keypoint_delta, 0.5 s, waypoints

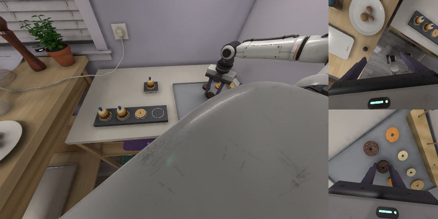R 279 491 483, 0 100 0, 81 0 -58, 46. L -419 197 30, 0 100 0, 74 0 67, 128. Base. Head -42 53. Camera 514, 0 80 60, 100 0 0

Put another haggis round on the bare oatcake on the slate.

R475463491503500498496500504 B500500500 E501500
